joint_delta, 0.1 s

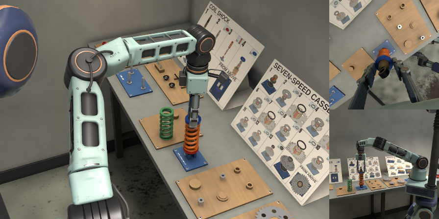R joints -38 65 -78 80 -116 -84 30, 606 -10 189, 0 1 -100, -92 -38 0, 50. Torso joints 385. Base. Camera -369 -291 1053, 72 28 -64, 37 -93 1

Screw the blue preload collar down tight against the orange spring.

R497522472497523482772489 B500500500
